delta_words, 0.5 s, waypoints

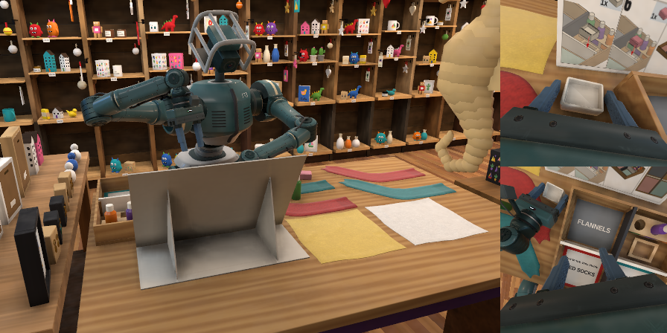R -184 350 1205, 19 97 -17, -67 0 -74, 55. L 18 541 1120, 13 51 -85, -99 -1 -16, 80. Base. Camera 560, 0 33 94, 100 1 0

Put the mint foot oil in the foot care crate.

R right 0 L left 2 up 62 away 26 tipaway 1 cw 1 B500500500
